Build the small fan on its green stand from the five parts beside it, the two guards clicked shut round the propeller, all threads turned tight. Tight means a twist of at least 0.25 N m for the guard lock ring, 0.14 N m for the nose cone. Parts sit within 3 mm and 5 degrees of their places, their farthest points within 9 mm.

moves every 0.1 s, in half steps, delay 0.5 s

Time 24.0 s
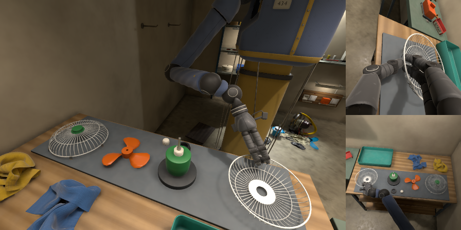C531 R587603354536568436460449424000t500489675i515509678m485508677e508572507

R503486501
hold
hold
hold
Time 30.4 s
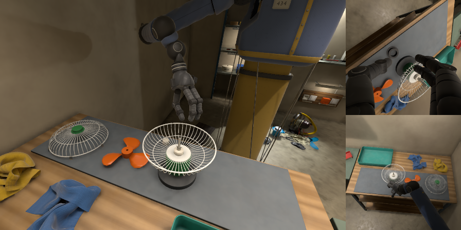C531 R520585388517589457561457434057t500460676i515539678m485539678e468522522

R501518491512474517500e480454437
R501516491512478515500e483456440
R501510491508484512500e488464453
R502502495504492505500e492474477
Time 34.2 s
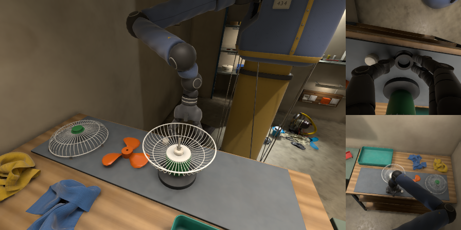C531 R520611382497599487596500474041t500468676i515531678m485531678e462505479

Re498486488
R503498503502500499500e496484495
Re496482495
R503498501
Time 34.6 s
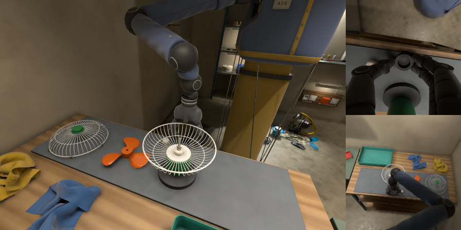C531 R520611385500600498596500472041t500468676i515531678m485531678e462501473

hold
hold
Rt500509498i500494499m500493499
Rt500515496i500490498m500488498
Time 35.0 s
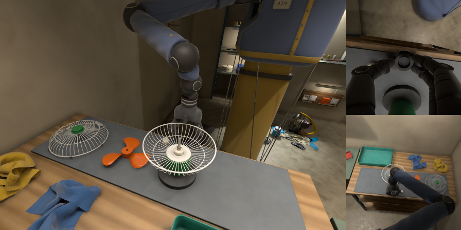C531 R521611385500600500596500472041t500468676i515531678m485531678e461497470

R503488501t500517495i500488497m500486497e497486497
R503470501t500517495i500488497e491460493
R503448501t500517495i500488497m500485496e490452495
R503428501e490456501
R503412503
R503400503
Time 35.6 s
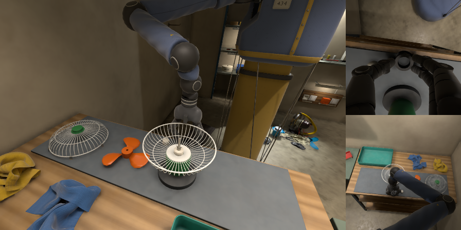C531 R521611385500600500596500472039t500469676i515530678m485531678e461495470

R503396501
R502396499502498499500e493444498
R498406488502488499500e494426489
R492418460502470499500e501430472
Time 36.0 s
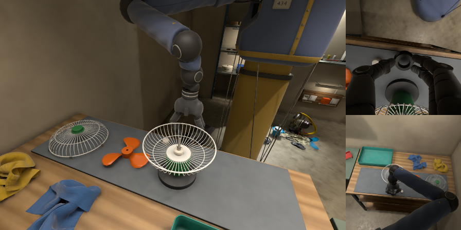C531 R521599385500600499596500472039t500469676i515530678m485531678e459485470

R486440437502454499500e508434457
R481472422500442500500
R478492414500438500500
R478500414500438500500
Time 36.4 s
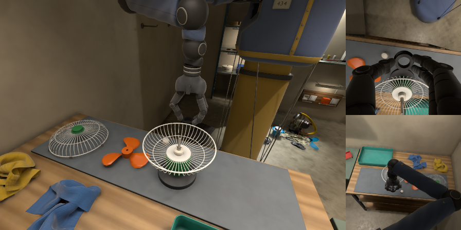C531 R520577385500600499596499474039t500469676i515530678m485531678e457472469

R479500416498438501500
R479500423496440501500
R483498436496450501500
R490498453499464503500
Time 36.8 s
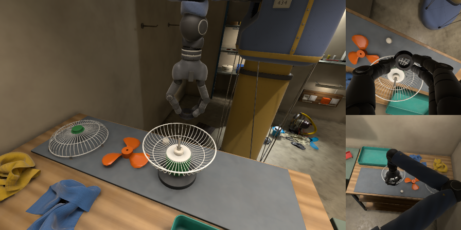C531 R516567371501600500599499511039t500469676i515530678m485531678e460463458

R494498472499478503500
R498498488498490501500
hold
R503496501498500501500
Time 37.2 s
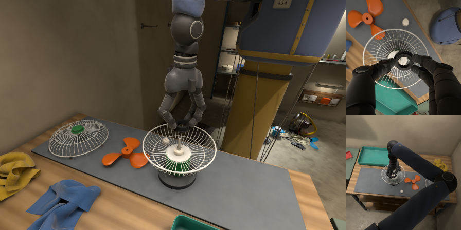C531 R511568353501600501584499554039t500469676i515530678m485531678e464462446

hold
hold
hold
hold
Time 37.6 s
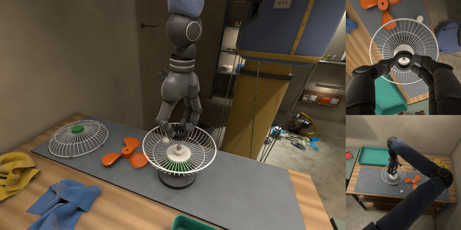C531 R509568347501600501575499566039t500469676i515530678m485531678e466462443

R508512499e504496492
R512530498
R510542499e507488483
R505548502e507478483
R503542501
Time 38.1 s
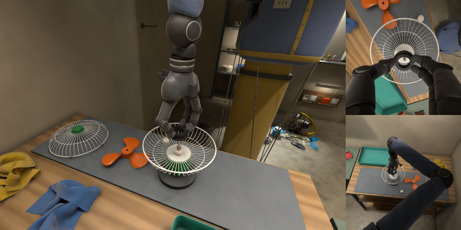C531 R509568347500600500575500566039t500469676i515530678m485531678e466462443

R503536501
R501530504
R503514501
R503504501
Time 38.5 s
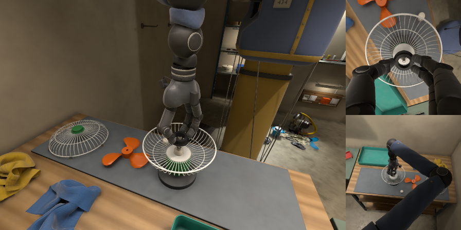C531 R511576346500600500576500566039t500469676i515530678m485531678e467459440

hold
hold
R503498503500540500500
R503498503501580502500e500518500
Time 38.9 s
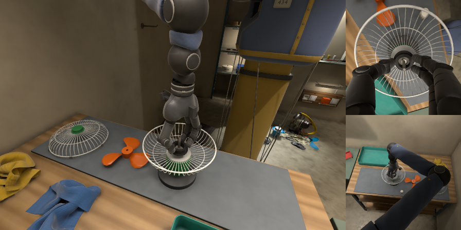C531 R510584346500600500575500566039t500469676i515530678m485531678e468462439

R504498505503594501500
R504498505502594499500
R504498505500596500500
R504498505501596502500e499522504
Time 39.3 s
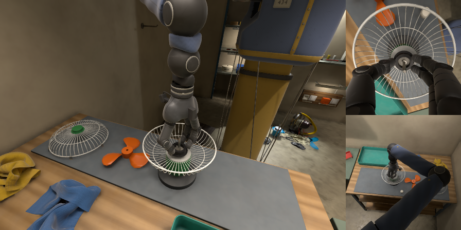C531 R510584346500600500578500563039t500469676i515530678m485531678e468463440

R506498504503596501500
R506498504503594501500
R506498506500594500500e499520504
R506498506500594500500e499516504
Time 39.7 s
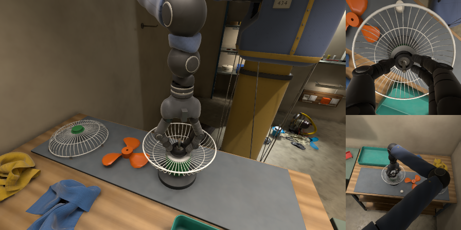C531 R510584347501600500600499496039t500469676i515530678m485530678e467468442

R508498506502594499500e502518499
R508498506503594501500
R510498503503594501500
R510498503500594500500
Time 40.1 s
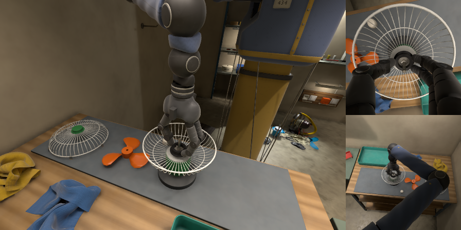C531 R511584347500600500572500430039t500469676i515530678m485530678e467472443

R510498503500594500500e503520501
R509498501502594499500e505518496
R509498501502584499500t500510497i500491498m500489498e504512494
R509498501502548499500t500502500i500498500m500497500e502500495
